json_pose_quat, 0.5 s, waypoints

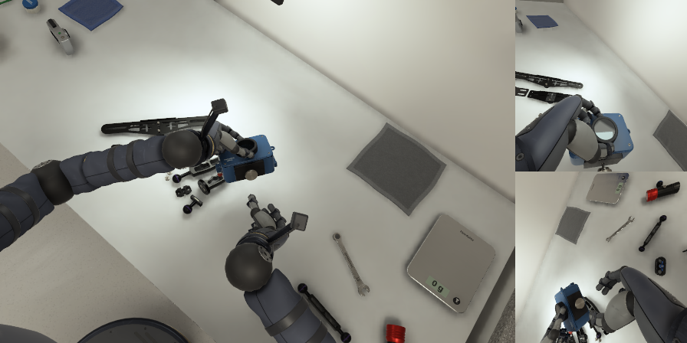R 554 -37 250, 52 74 -43, 30 -63 -72, 38, tips 15 20 124, 24 74 125, 6 73 125, -10 40 66, -21 39 59. L 657 94 210, 51 -58 -64, -42 -81 40, 31, tips 15 -15 124, 16 -78 125, 6 -45 62, -10 -43 56, -22 -42 51. Camera 278 -169 1019, 39 22 -90, 63 -77 8
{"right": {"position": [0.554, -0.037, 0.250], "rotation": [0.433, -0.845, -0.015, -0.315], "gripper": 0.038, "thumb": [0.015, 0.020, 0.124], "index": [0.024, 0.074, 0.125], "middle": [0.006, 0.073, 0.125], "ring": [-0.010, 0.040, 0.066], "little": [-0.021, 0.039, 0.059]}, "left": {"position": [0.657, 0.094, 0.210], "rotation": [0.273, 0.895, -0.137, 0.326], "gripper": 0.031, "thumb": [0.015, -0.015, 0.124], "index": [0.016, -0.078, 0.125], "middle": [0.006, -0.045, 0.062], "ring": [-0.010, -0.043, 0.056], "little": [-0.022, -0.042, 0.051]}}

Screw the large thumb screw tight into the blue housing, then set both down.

{"right": {"position": [0.587, 0.012, 0.224], "rotation": [0.436, -0.842, -0.019, -0.317], "gripper": 0.037, "thumb": [0.015, 0.021, 0.124], "middle": [0.006, 0.074, 0.126], "ring": [-0.010, 0.041, 0.065]}, "left": {"position": [0.652, 0.108, 0.215], "rotation": [0.272, 0.901, -0.104, 0.322], "gripper": 0.016, "thumb": [0.021, -0.051, 0.114], "index": [0.019, -0.043, 0.115], "ring": [-0.010, -0.044, 0.055], "little": [-0.021, -0.042, 0.051]}}
